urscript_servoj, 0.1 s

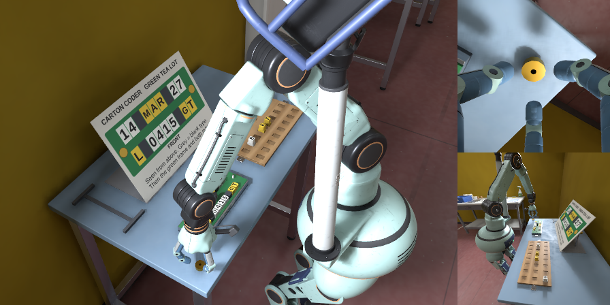R joints -69 30 116 -13 32 -27, 139 416 48, 0 0 -100, -31 95 0, 44, tips 0 -30 146, 27 15 147, -26 15 146. Torso joints 283. Base. Camera -329 809 1049, 48 -52 -71, -74 -68 0
servoj([-1.2068, 0.5213, 2.0264, -0.2328, 0.5575, -0.4787])
rq_move(175)
set_thumb([0.000, -0.030, 0.146])
set_index([0.027, 0.015, 0.147])
set_middle([-0.026, 0.015, 0.146])
set_torso([0.283])
set_base([0.000, 0.000, 0.0000])

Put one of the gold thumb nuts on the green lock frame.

servoj([-1.2064, 0.5229, 2.0273, -0.2335, 0.5544, -0.4769])
rq_move(178)
set_thumb([0.000, -0.028, 0.146])
set_index([0.024, 0.014, 0.147])
set_middle([-0.024, 0.014, 0.146])
